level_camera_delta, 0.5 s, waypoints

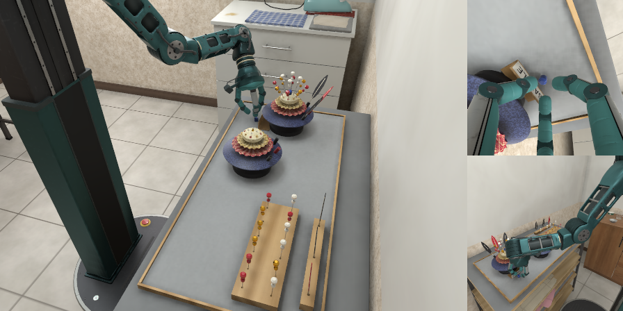R 62 622 1015, 15 99 -5, -21 8 97, 23, tips 0 -21 152, 17 10 152, -17 10 152. Base. Camera 675, -1 63 78, 100 1 0

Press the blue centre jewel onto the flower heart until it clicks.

R502511500500500500501t500500500i501500500m500501500 B500500500
